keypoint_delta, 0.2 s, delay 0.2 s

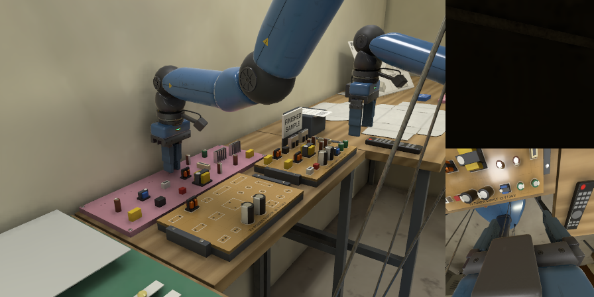R 364 289 951, 0 100 0, 61 0 79, 94. L -146 360 890, -7 100 5, 62 0 79, 15. Camera 382, -1 34 94, 100 4 0

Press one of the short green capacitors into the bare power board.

R500500500 L535448471511500490507500527
